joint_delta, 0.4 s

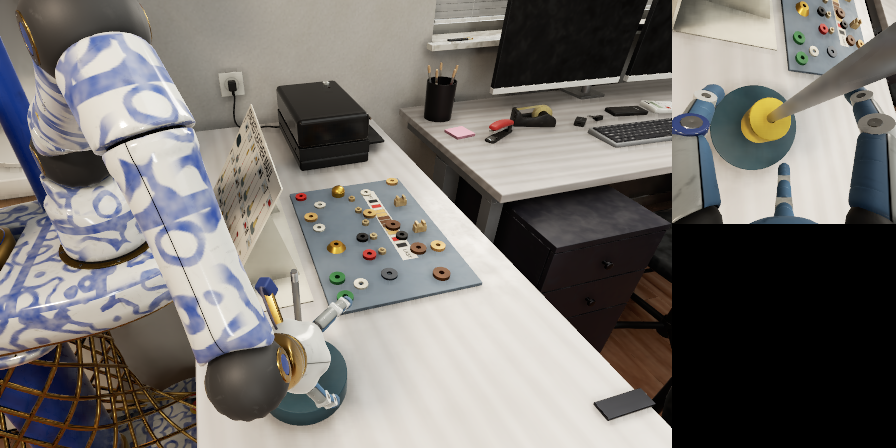R joints 63 48 -2 101 40 68 -65, 354 -269 103, 35 62 -70, 88 -47 2, 142, tips 0 -80 147, 69 40 147, -69 40 147. Torso joints 577. Base. Camera 284 -670 607, 21 79 -57, 96 -27 -1

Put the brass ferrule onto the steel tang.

R501419491498479569548469t500515500i484491499m516491499 B500500500
